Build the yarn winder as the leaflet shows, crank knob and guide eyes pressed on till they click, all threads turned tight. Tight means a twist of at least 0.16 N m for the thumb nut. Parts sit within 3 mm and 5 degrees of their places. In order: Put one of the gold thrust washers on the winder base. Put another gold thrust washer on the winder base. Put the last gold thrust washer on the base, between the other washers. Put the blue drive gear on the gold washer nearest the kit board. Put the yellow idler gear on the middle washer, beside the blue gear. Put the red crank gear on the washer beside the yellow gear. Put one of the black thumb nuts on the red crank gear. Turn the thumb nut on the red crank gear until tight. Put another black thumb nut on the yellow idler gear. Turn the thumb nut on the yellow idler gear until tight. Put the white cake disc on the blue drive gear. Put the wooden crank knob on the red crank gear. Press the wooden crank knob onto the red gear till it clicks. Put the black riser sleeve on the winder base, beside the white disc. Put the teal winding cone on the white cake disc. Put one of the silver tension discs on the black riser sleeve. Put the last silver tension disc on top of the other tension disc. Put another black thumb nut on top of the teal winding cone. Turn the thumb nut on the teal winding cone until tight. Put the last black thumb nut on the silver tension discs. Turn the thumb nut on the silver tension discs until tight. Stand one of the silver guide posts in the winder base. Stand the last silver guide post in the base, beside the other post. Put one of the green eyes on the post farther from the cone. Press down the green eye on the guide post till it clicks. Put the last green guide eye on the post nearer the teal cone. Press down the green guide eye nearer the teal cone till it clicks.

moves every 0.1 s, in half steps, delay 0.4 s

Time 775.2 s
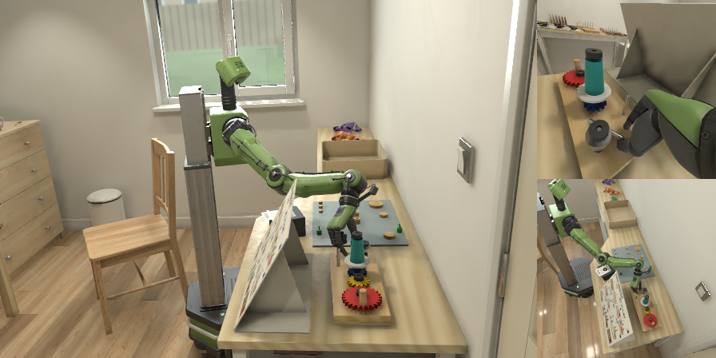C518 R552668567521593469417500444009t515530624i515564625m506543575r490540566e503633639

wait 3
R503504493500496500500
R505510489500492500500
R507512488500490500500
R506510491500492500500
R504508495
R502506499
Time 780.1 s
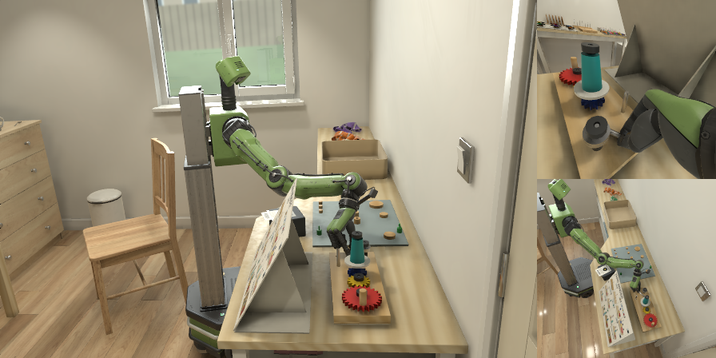C518 R552670568520592468415500447000t515534625i517551625m506544567r490542559e503634639

R493504512501508502500
R493506512501508502500
R495506513501508502500
R495504513500510500500
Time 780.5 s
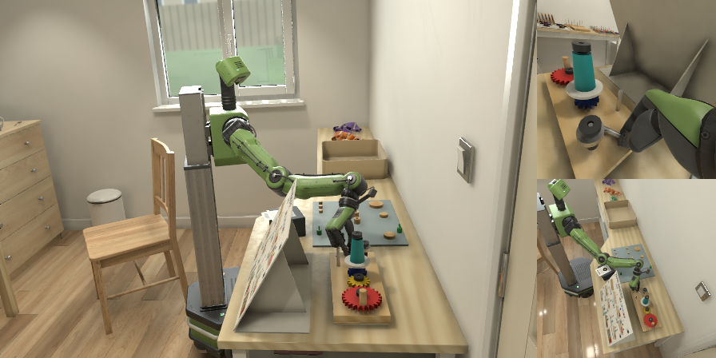C518 R550670570518592466412500452000t515534625i517551625m506544567r490542559e503635640

R495504511500508500500
R496506508
R498504504501502502500t500509498i500497499
R499502503t500503499i500499500
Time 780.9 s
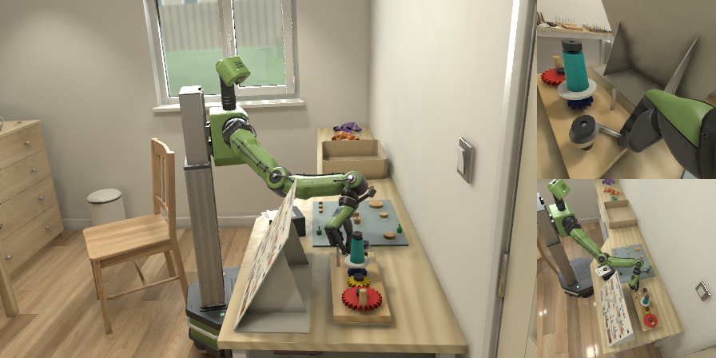C518 R549670572516593466410500457000t515534625i517551625m506544567r490542559e503635640

R500500500t500499500i500501500
R500498500t500498500i500502501
R500496500t500497500i499503501
R501496502t500496499i499505501
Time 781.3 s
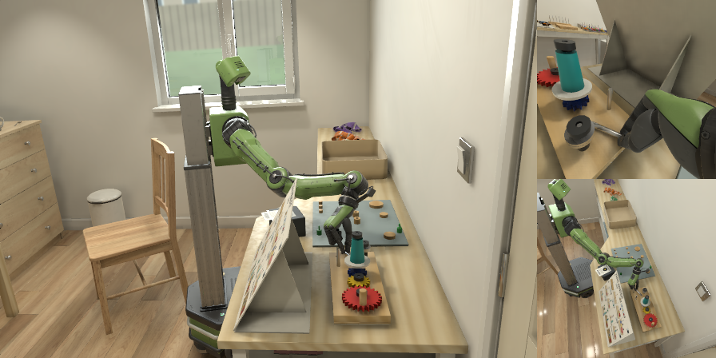C518 R549670573515593465409500459000t515534625i517551626m506544567r490542559e503635640

R500496500t500491499i498515500m500499503r500499503
Rt501495499i499512499m500499505r500499505
Rt501500500i499508499m500500502r500499505
Rt500504500m500500502
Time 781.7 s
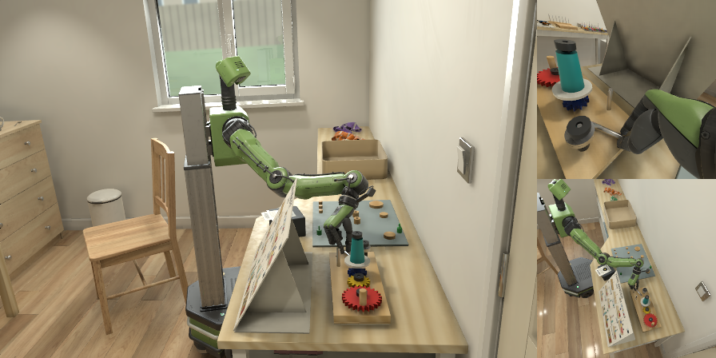C518 R549670573515593466409500459003t515531625i517553626m506544567r490542559e503635640

Rm500500502r500499502
Rm500500502
Rm500500502
R501496502i500499500m500500502
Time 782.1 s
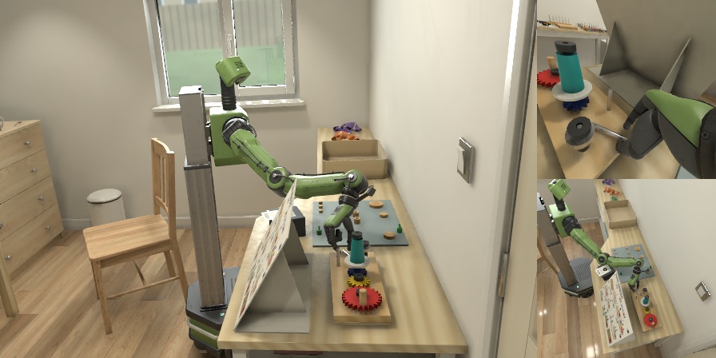C518 R549670573515593466409500459013t515526624i515565625m506544570r490541564e503635640

R501486502500500500500
R500472500
R500460500500498500500
R500452500500496500500
R500454500500496500500
R500462500500496500500
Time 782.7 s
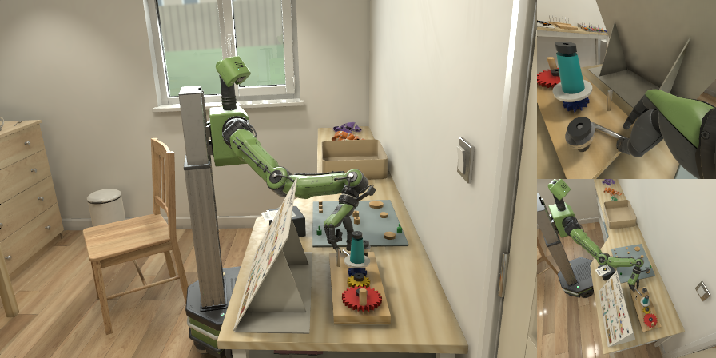C518 R549669573515593466409500459010t515529624i515564625m506543574r490540566e503635640

R498478501
hold
hold
hold
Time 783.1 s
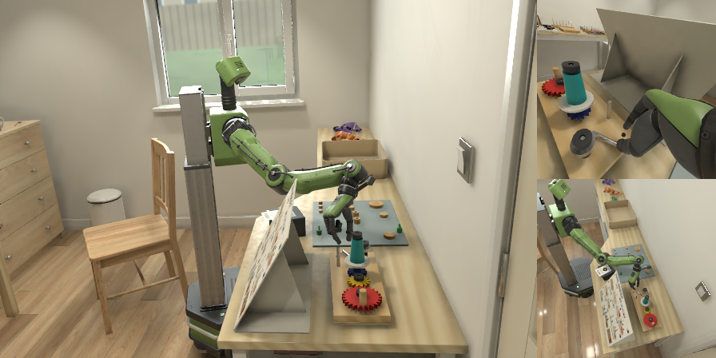C518 R549660573516593466410500457010t515529624i515564625m506544574r490540566e502632638

hold
hold
R501500502
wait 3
B500500505
B500500518
B500500533
R502500503 B500500538
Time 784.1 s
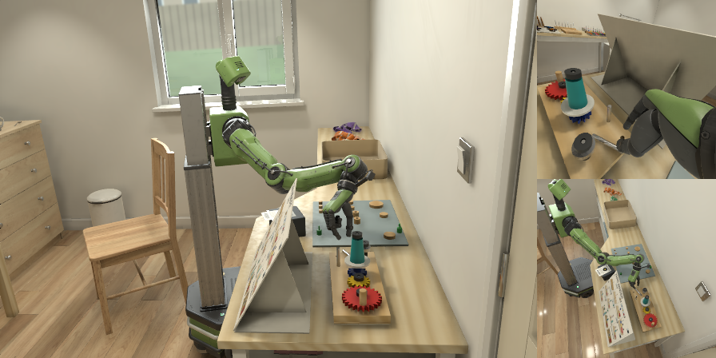C518 R549657573516593466410500456010t515529624i515564625m506544574r490540566e502631638

B500500529
hold
R496500497
hold
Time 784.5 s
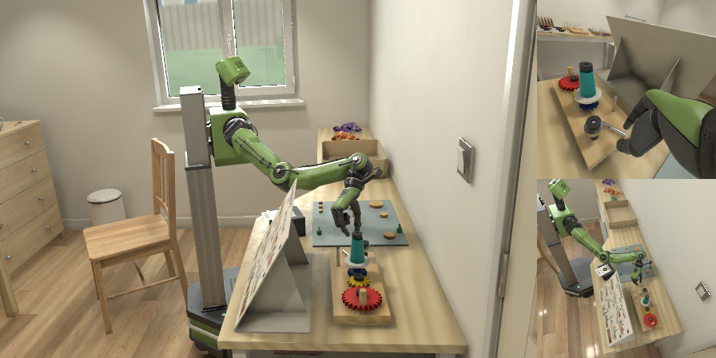C518 R561657582519593468413500450010t515529624i515564625m506544574r490540566e510631643

hold
hold
hold
Ri500502500
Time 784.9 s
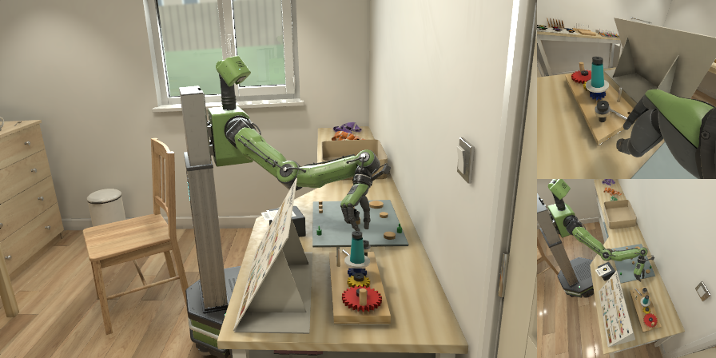C518 R565657585519593468415500448010t515529624i515564625m506544574r490540566e512631645

Rt500492502i499511502
Rt500478502i499525502
Rt500466500i500534499
Rt500468497i501529496
Rt500479496
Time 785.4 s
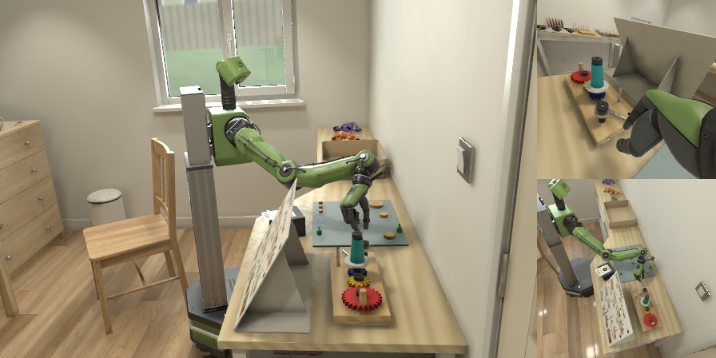C518 R564657585519593468414500448010t515529624i515564625m506544574r490540566e512631644

hold
hold
Rt500499500
hold
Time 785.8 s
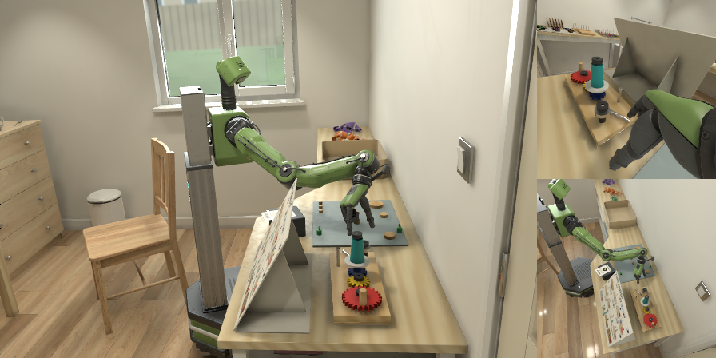C518 R564657585519593468414500448059t515497626i515599626m506544574r490540566e512631644

hold
hold
hold
hold
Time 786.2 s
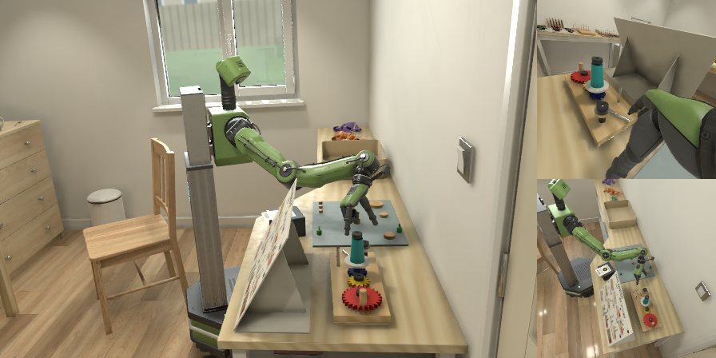C518 R565657585519593468414500448072t515487623i515605624m506544574r490540566e512631644

hold
R497502495500502500500t500510502i500486502
R493506490t500514502i500482498
R491508487500504500500t500514501i500485495
R491510487500504500500i500488485
R490510485500504500500i501489485
R488510486500504500500i501489489
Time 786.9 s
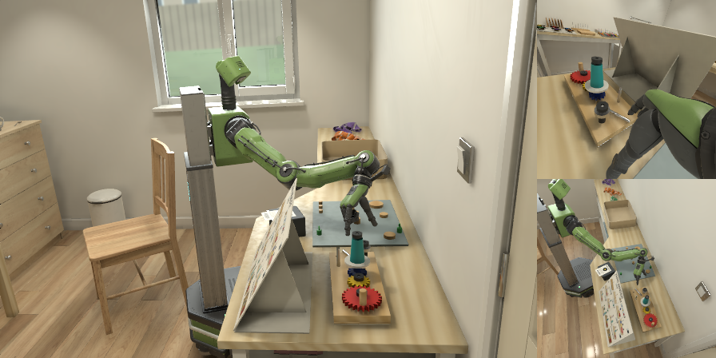C518 R564658584519593468414500449058t515495624i515592625m506544574r490540566e512631644

R487510484500504500500t500499497i501490496
R486512483500506500500t500504493i501489499
R486514483500506500500t501511485i501495500
R484514484500506500500t501511484i501495501
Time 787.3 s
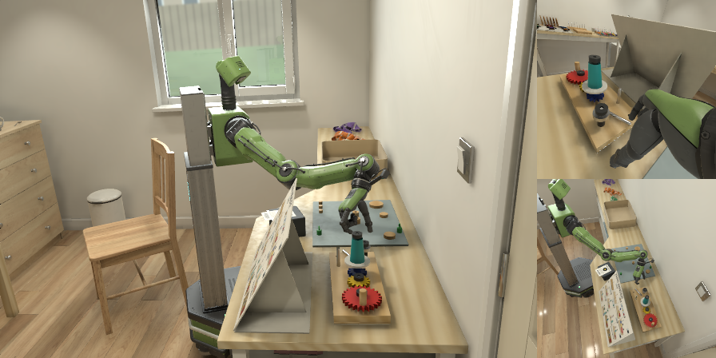C518 R562660581518593467413500451041t515505626i516578609m506544574r490540566e512630644

R484512484t500510488i500497500
R484512484500504500500t501509495
R487512484500504500500t501510499i500499500
R485512485500504500500t500503500i500498500
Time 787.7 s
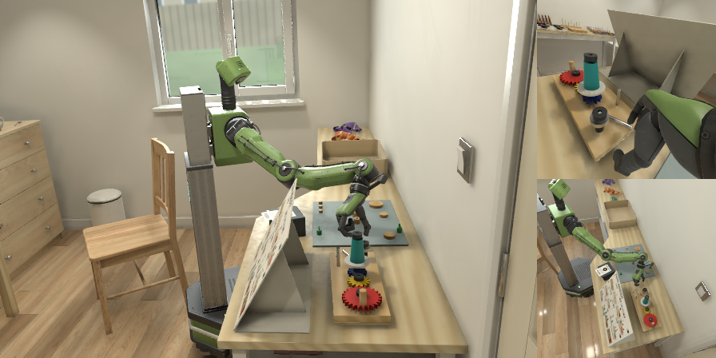C518 R559663577516593467411500455026t516515612i518567608m506544574r490540566e512630644

R488512486500504500500t500501499i501496499m500500498r500501498
R488512486500504500500t501503500i500501500m499500500r500501500
R489510488t501504500i500502500m500500501r500500501
R490510490497504499500t500504500
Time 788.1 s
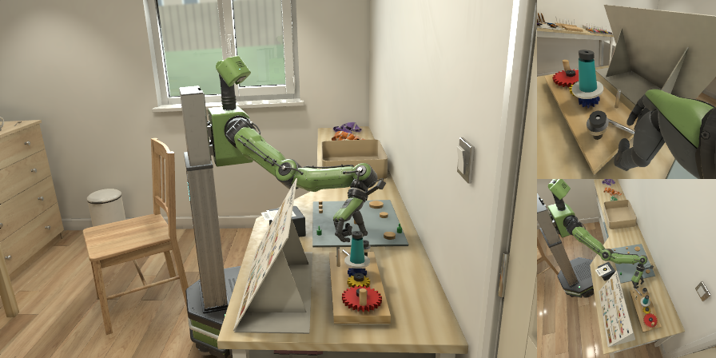C518 R556665574515593467410499457015t517524607i518565608m506544574r490540566e512629643

R490510490t500500499i500498499
R493510490t500502498i500496498m500500498r500500498
R493508490t500501500i500499500m499500500r500500499
R493508492499502498500t500504500i500499500m500500499r500500499
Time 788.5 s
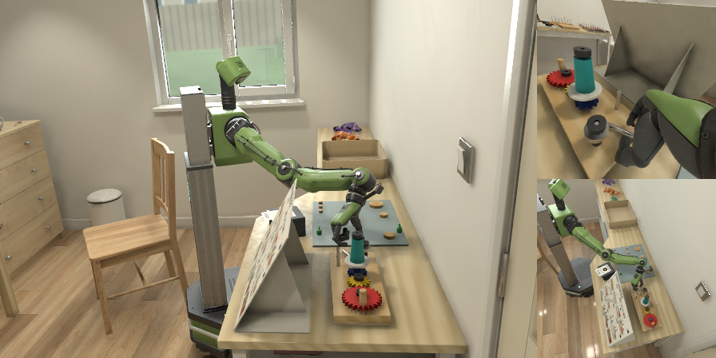C518 R554668571515593466409500459012t517527607i518565608m506544574r490540566e511629643

R496508493t500500501i499502501m500500501r500500501
R497508495
R498504496497500499500i500502501
hold
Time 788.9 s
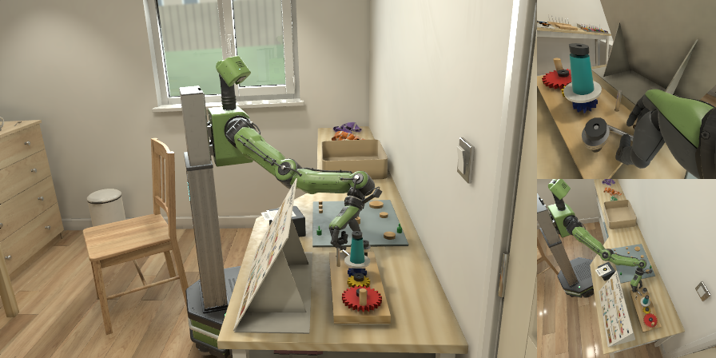C518 R552670569514593465408500461009t517529606i518563607m506543574r490540565e511629643

hold
hold
R502508499500498500500
R503516496500496500500
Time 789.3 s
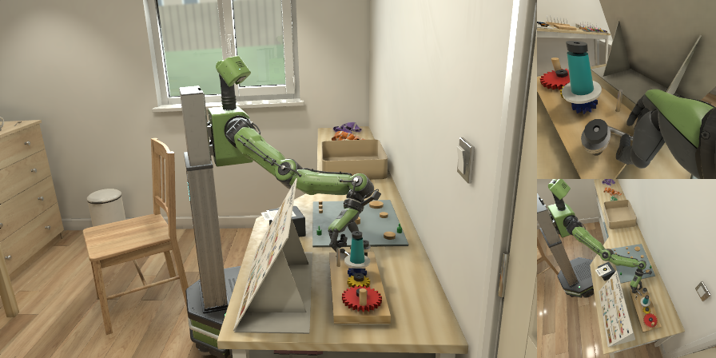C518 R552671568515592464408500461010t517529606i518564608m506543574r490540566e511629643

R501518497
R500514500500498500500
R500512500
R500508500
R500504500
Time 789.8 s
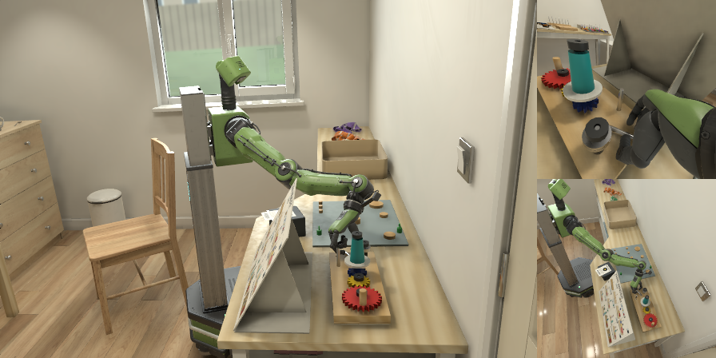C518 R552673567516592464408500460010t517529606i518565608m506543574r490540566e511629643

hold
Rt500505500i500495500
hold
Ri500495500
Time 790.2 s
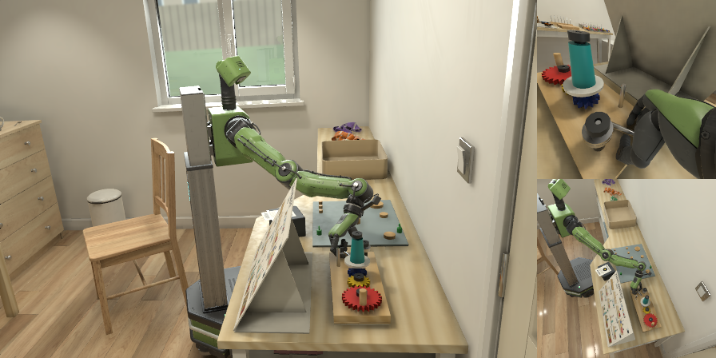C518 R552675567516592464409500459010t517529606i518565608m506543574r490540566e511630644

Ri501495500
Rt500501500i501495500
Rt500502500i501495500
Rt500503500i500499500
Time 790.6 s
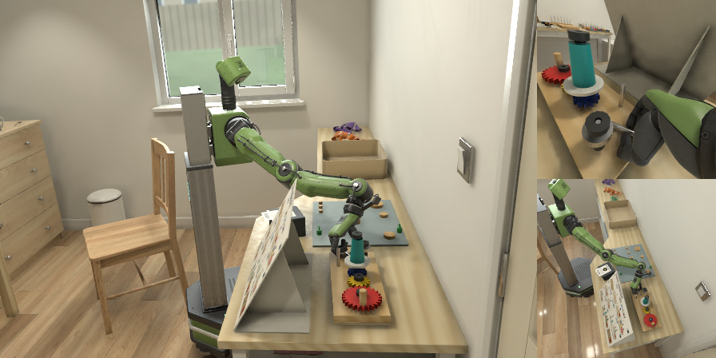C518 R552675567516592464409500459004t517533606i518561608m506543574r490540566e511630644

Rt500500499i500498499
Rt500502498i500496497m500500497r500500498
Rt501503498i501495497r500500497
Rt501505498i501495498m500500497
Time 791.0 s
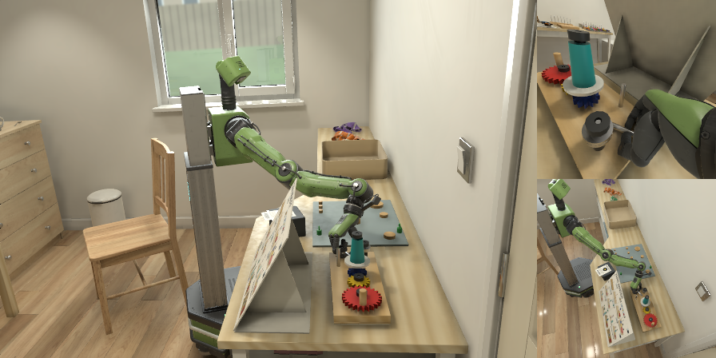C518 R552675567516592464409500459000t517535607i519556609m506543574r490540566e511630644

Rm500500497r500500497
Rm500500497r500500497
Rm500500497
Rm500500497r500500497
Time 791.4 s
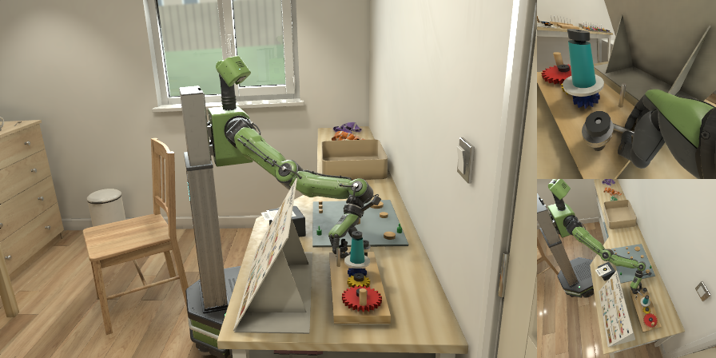C518 R552675567516592464409500459000t518535606i519555607m506543571r490540564e511630644

hold
Rm500500497r500501497
R500498500
R500494500
R500490500m500501498r500501499
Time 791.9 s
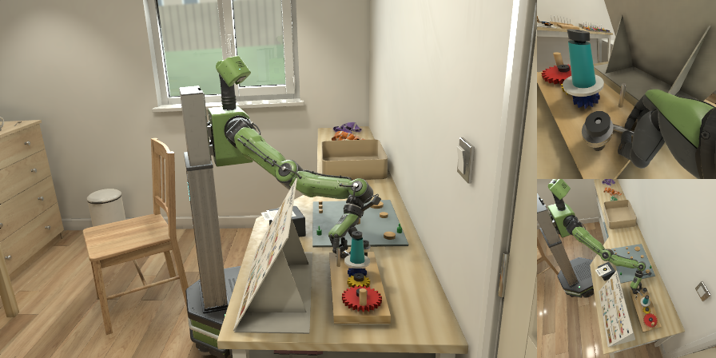C518 R552675567516592464409500459000t518535606i519554608m506544567r490540559e511630644

R500488500
R499490503
R499490503i501495498r499501499
R500492500
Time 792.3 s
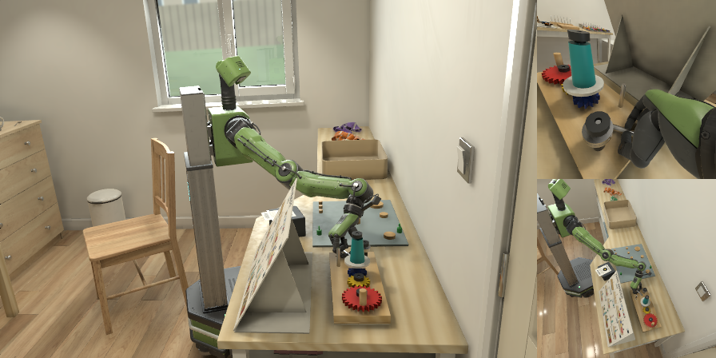C518 R552675567516592464409500459000t518535606i519554608m506544565r490541557e511630644

R500494500
hold
hold
hold
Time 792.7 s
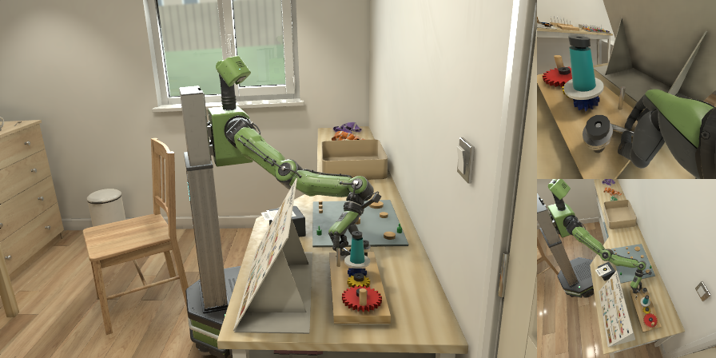C518 R552673567516592464409500460000t518535606i519554608m506545563r490543556e511629643

R493492517500514500500
R488482536500526500500
R490466544497530499500
R494452540493524499500
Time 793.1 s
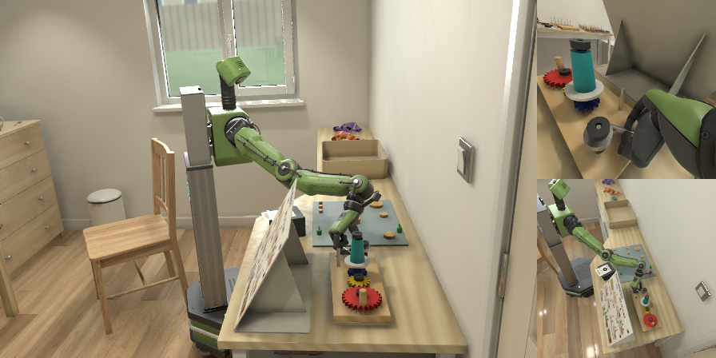C518 R552672567516592464409500459000t518535606i519554608m506545563r489543556e511629643

R506442528485504501500
R519444519480484504500
R530460513477472503500
R536480512479466503500
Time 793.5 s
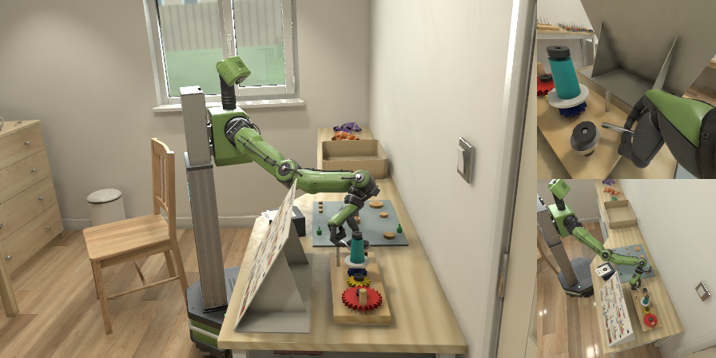C518 R550668574510591461403500475000t518535606i519554608m506545563r489543556e511629643

R541496512481464503500e477520495
R543502513483464502500
R543502513482464501500
R541512516485462501500
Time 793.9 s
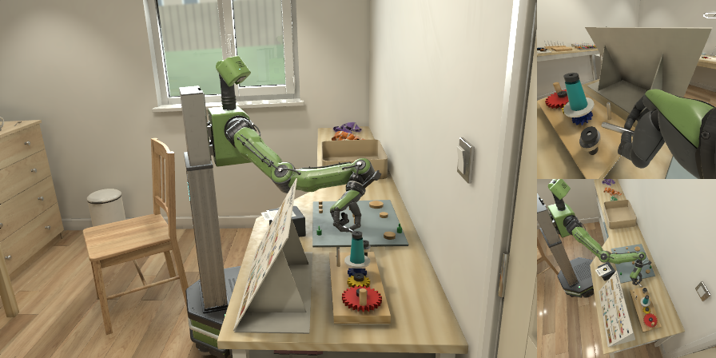C518 R555658577514585449407494465000t518535606i519554608m506545563r489543556e507631641

R542512514485462501500
R540512515485464501500
R539510517487464500500
R540510519487462500500
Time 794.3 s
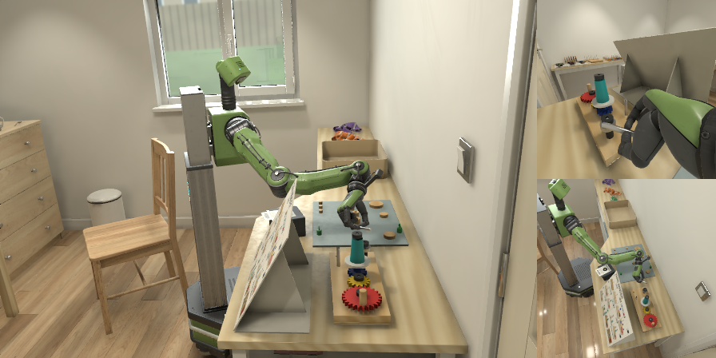C518 R564658580526579444419486443000t518535606i519554608m506545563r489543556e503635640

R538512520488462502500
R537512521488462502500
R536510524489462501500
R536510524489462501500
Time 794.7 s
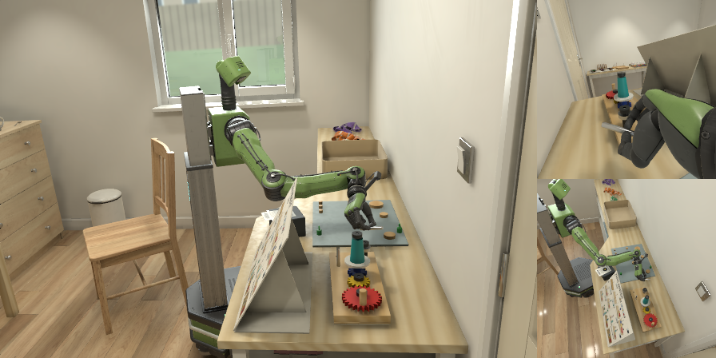C518 R572660583539573445436479426000t518535606i519554608m506545563r489543556e497637638

R534510525489462501500
R532510526492462502500
R531508528492462502500
R530506529492460502500
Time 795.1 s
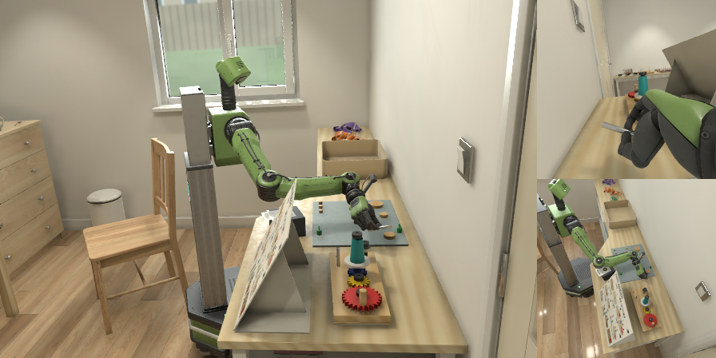C518 R580663587553570451458471414000t518535606i519554608m506545563r489543556e492637636

R528506530493460504500
R527506533494460506500
R527506533495462507500
R526504536495462507500
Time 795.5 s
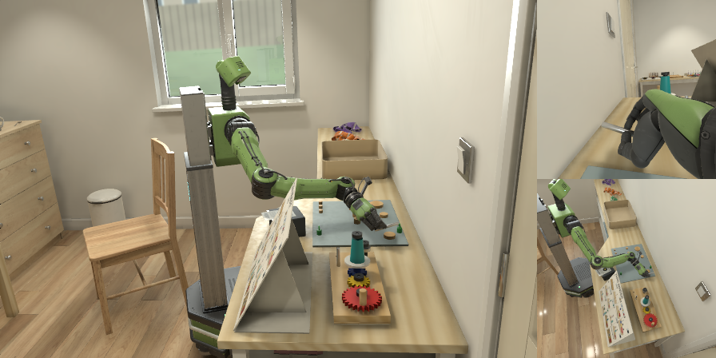C518 R588664594565567464486464408000t518535606i519554608m506545563r489543556e487631632

R526504536497460506500
R525504537498460508500
R523504538499462510500
R522502540497462511500
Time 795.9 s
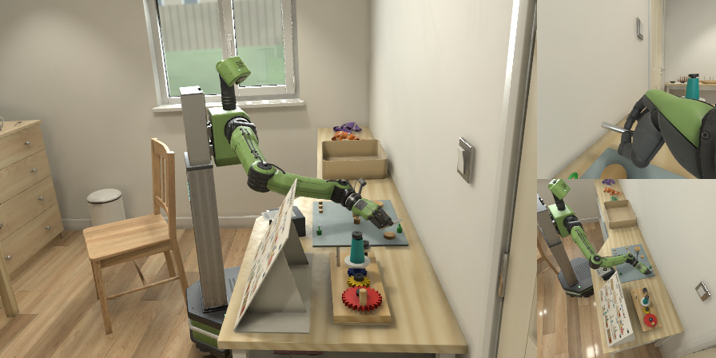C518 R593666600569569477510460409000t518535606i519554608m506545563r489543556e486625630

R520502541498462513500
R518502542500462513500
R516502546500464513500
R514500547501464515500
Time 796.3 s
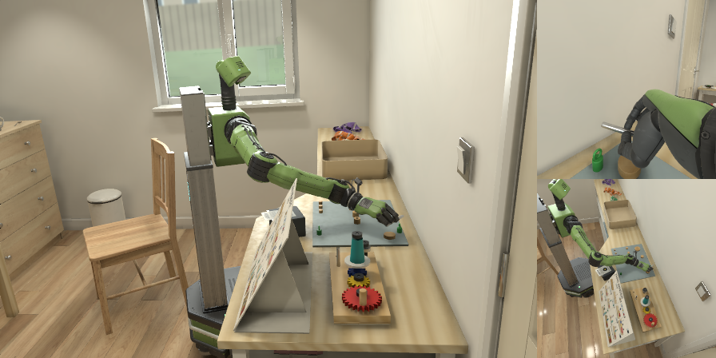C518 R598666610568573497540460418000t518535606i519554608m506545563r489543556e488614628

R512500548500464516500
R513498550501464518500
R511500553501464518500
R511498553502464520500
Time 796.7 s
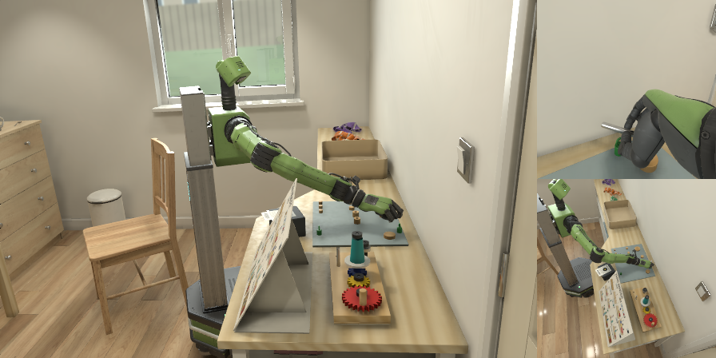C518 R601667618561579512561464429000t518535606i519554608m506545563r489543556e491607629

R506498556502466520500
R502496558503466521500
R499500562501468522500
R496504564502468524500
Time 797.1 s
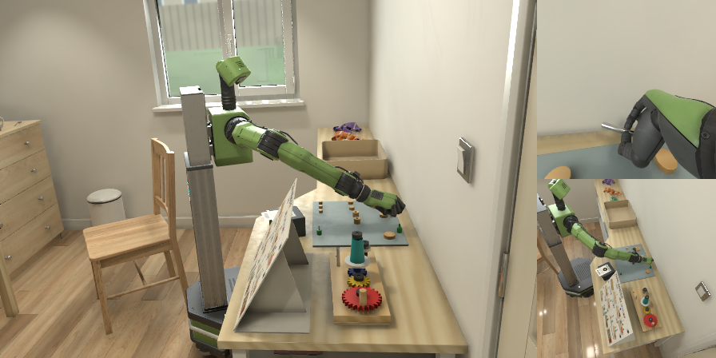C518 R603667629546585526581473447000t518535606i519554608m506545563r489543556e497598632

R488514566501472522500
R482524560502480520500
R483532544501496515500
R487534526502508508500
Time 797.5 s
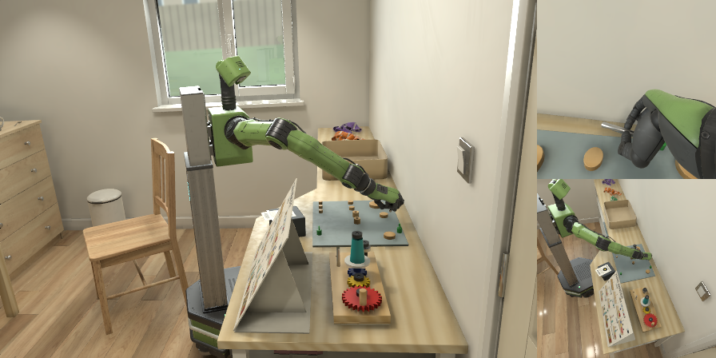C518 R602668643522591536595489470000t518535606i519554608m506545563r489543556e508588638

R494522510501510502500
R497510504
hold
R500500500
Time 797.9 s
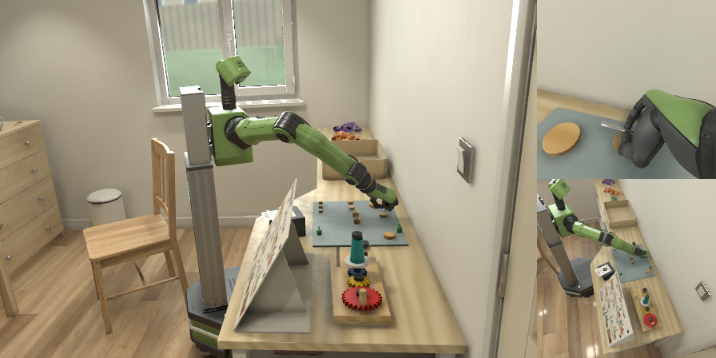C518 R599673652509592538597500477000t518535606i519554608m506545563r489543556e512586642

hold
R501504497500504500500
R501510497500506500500
R500512500500508500500
R500510500500508500500
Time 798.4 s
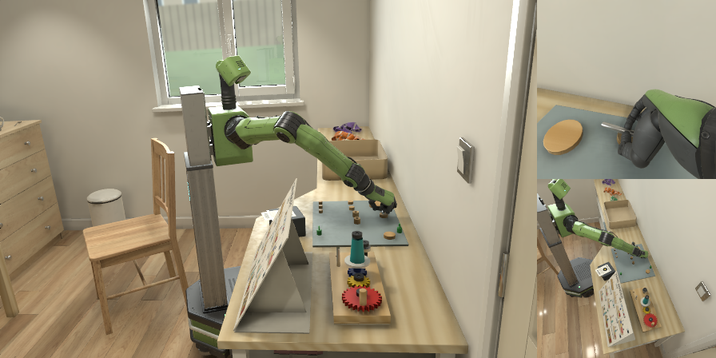C518 R598675653510592537596500473000t518535606i519554608m506545563r489543556e513586642

R500506500500508500500
R499506498
hold
Rt501504499i500496498
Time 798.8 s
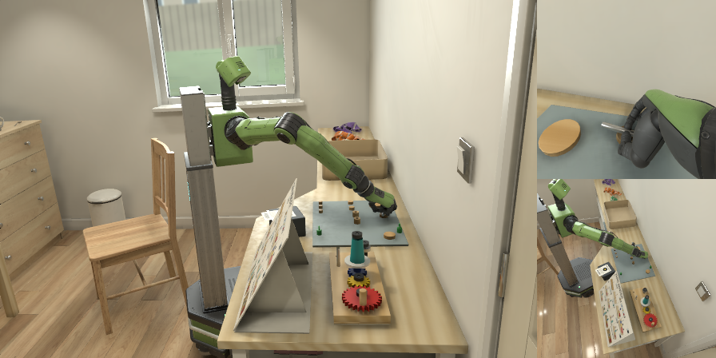C518 R598677653512592537595500469000t518535606i519554608m506545563r489543556e513586643

Rt500501499i500499499
Rt500499500i500501500
Rt500498500i500502500
Rt500496500i500503500
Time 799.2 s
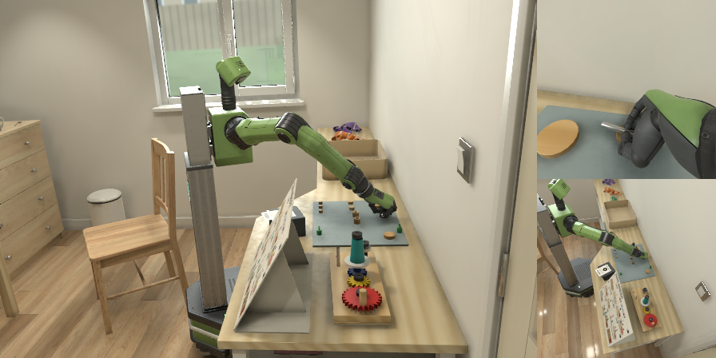C518 R598678652513592537594500467000t518535606i519554608m506545563r489543556e513587643

Rt500496500i500504500
Ri500503500
Rt500501500
R501500502500502500500t500501500i499506500m500499502r500499502
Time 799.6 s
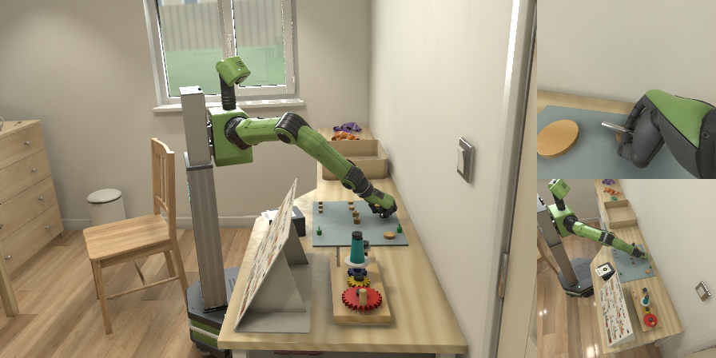C518 R598678652513592537594500467002t518533606i519556608m506545563r489543556e513587643

Ri499505500m500499506r500499505
Ri499503500m500498507
Rm500500506r501499505
Rt500497501i499503500m500500505r501499505
Rt500497500m500501504r500499505
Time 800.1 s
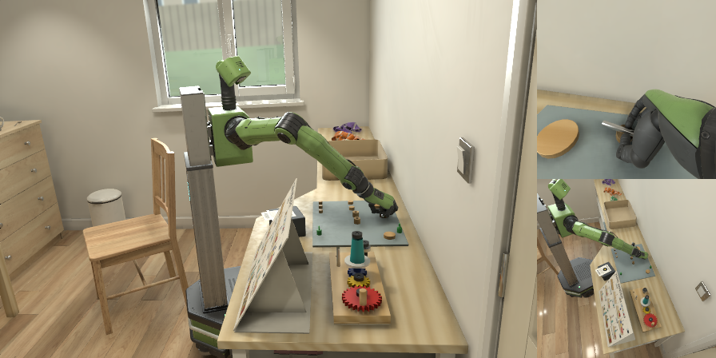C518 R598678652513592537594500466006t518531606i519560608m506544563r489543556e513587643

Ri499504500r500499503
Rt500498500
R498498501500498500500i500500499
R498494501500496500500i500499500
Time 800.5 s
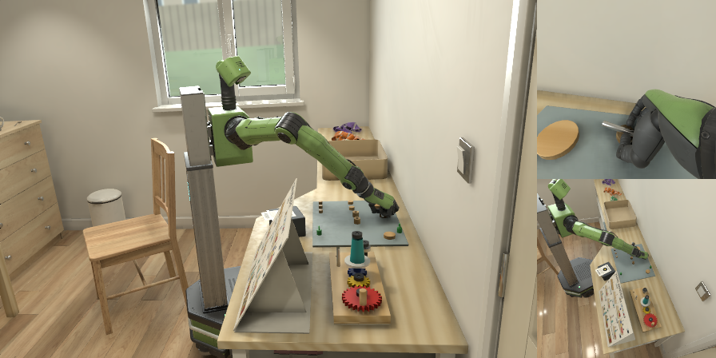C518 R598678653513592537594500466008t518531606i518563608m506543571r490541563e514587643

R500490500500494500500t499500500
R500486500500490500500i500499500
R500484500500488500500
R500480500500484500500
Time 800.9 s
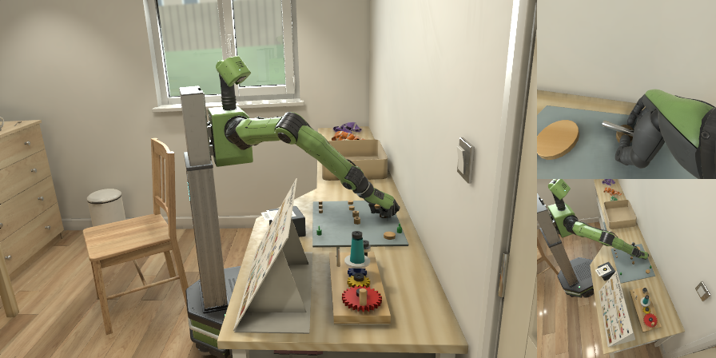C518 R598678653513592537594500466012t518528606i517567608m506544574r490540566e514587643

R500478500500484500500
R500482500500488500500
hold
hold
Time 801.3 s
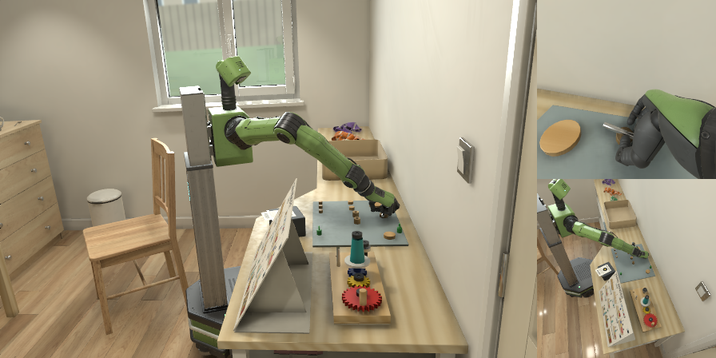C518 R598675653510592538596500474012t517528606i517566608m506544574r490540566e512586642

hold
Rt501500501i500501502
Rt501494509i498509511
Rt501479517i497524517
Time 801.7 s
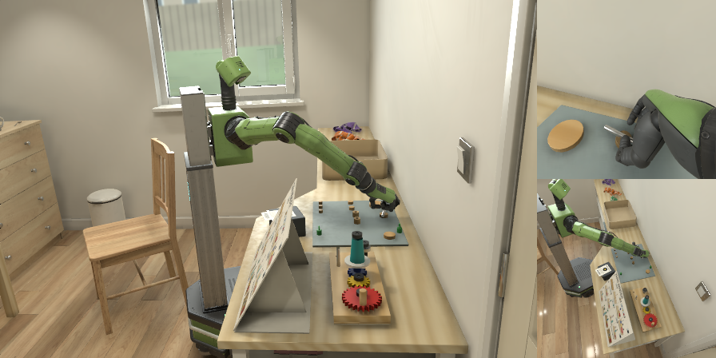C518 R598672653508592538598500481012t517528606i517566608m506544574r490540566e512586642

Rt500469516i498532513
Rt498468507i500525505
Ri501515499
Rt498490498
hold
